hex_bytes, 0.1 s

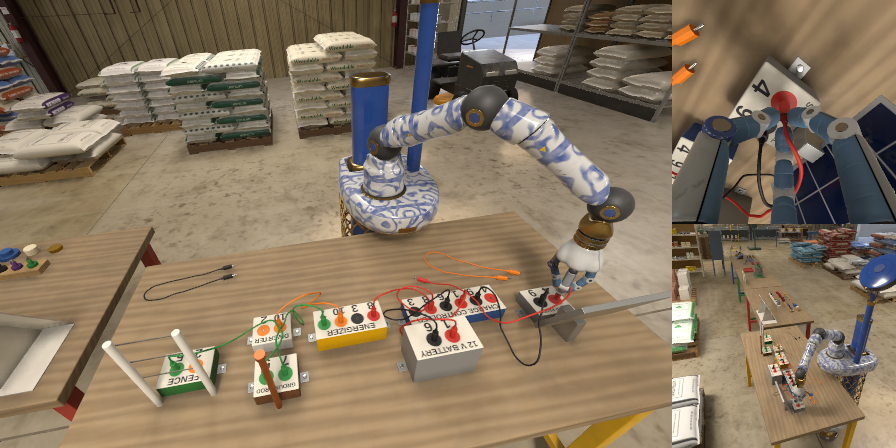R 547 624 525, 0 100 0, 29 0 -96, 10, tips 0 -13 146, 11 6 147, -12 7 146. Base. Camera 714, -3 60 80, 100 6 0

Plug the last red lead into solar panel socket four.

800800834800800800FDC8008138007EC7F57F481B7F2802800800800
